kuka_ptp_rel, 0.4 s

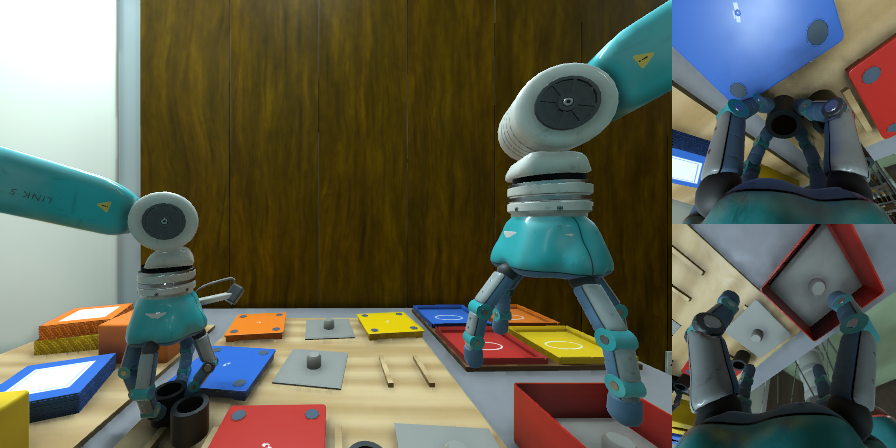R joints 118 59 -113 118 -70 60 70, 405 -192 127, 1 0 -100, -100 1 -1, 116, tips 0 -65 124, 64 0 124, 0 64 124, -64 0 124. L joints 86 53 -88 97 -88 73 -24, 485 205 35, 0 -1 -100, 9 -100 1, 31, tips 0 22 122, 22 0 122, 0 -23 123, -22 0 122. Torso joints 382. Base. Head 0 0. Camera 168 0 246, 100 0 0, 0 -100 0

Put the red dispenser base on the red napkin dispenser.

R: PTP_REL {A1 -0.71, A2 -16.21, A3 3.34, A4 -9.52, A5 2.97, A6 -1.57, A7 5.75}
R: GRIP(126.1)
R: SET_thumb({thumb_x 0.0, thumb_y -1.1, thumb_z -0.3})
L: GRIP(16.6)
